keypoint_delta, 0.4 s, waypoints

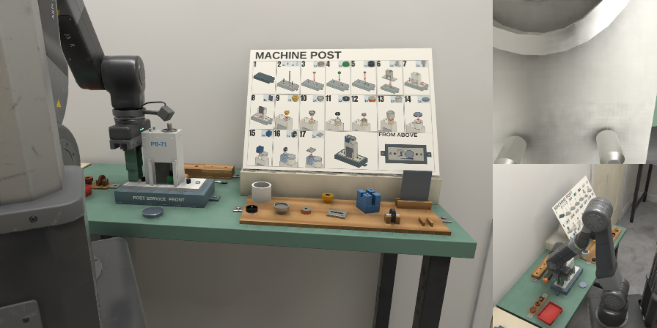R -254 251 766, 0 100 0, -14 0 -99, 13. Camera 303, 0 28 96, 100 1 0

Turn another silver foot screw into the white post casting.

R480500496500501497502501506
